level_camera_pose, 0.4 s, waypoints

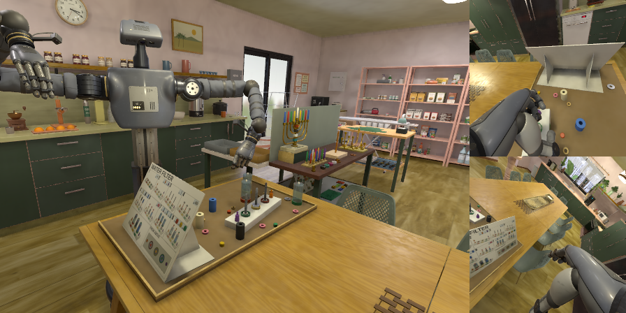R -570 36 763, -1 100 0, 78 0 -62, 96, tips 15 -12 123, 21 106 124, 4 106 125, -13 107 122, -28 104 102. L 9 352 1088, -35 92 18, 24 -10 96, 28, tips 16 -17 107, 16 -77 107, 6 -44 74, -10 -40 66, -21 -39 59. Base. Camera 1361, 1 27 96, 100 -3 0
R358509441499600500578500438096t500500500i500500500m500500500r500500500l500500500 L502588522465592518524490596028t500500500i500500500m500500500r500500500l500500500 B500500500

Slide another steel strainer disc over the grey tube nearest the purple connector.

L467603521467592522535491593028i500501500l501500500
